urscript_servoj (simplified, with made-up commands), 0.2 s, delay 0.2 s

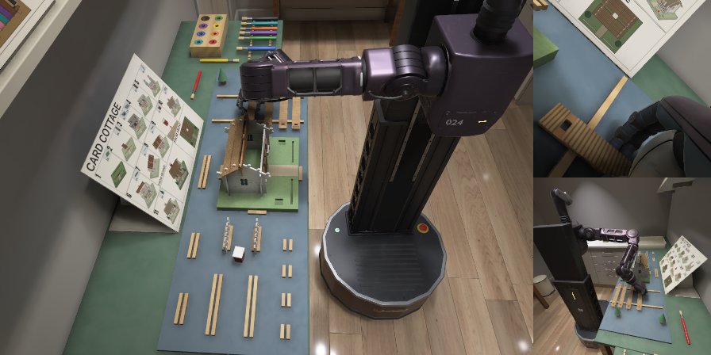R joints -14 88 -138 104 137 77 62, -180 -524 26, 0 0 -100, -5 -100 -1, 22, tips 13 22 104, 20 56 106, 6 56 105, -8 34 53, -18 33 48. Torso joints 693. Base. Camera 740 -430 877, -60 -4 -80, 0 100 -5
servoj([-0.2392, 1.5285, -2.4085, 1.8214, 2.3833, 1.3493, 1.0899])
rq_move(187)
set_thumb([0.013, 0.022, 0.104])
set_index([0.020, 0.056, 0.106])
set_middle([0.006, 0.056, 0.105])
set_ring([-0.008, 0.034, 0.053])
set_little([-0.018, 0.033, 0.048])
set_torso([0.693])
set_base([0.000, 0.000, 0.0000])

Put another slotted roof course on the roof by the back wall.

servoj([-0.2607, 1.5741, -2.4200, 1.8570, 2.3392, 1.3691, 1.1023])
rq_move(234)
set_thumb([0.014, 0.033, 0.101])
set_index([0.020, 0.050, 0.104])
set_middle([0.005, 0.051, 0.103])
set_ring([-0.008, 0.034, 0.051])
set_little([-0.017, 0.033, 0.046])
set_base([0.000, 0.000, 0.0001])
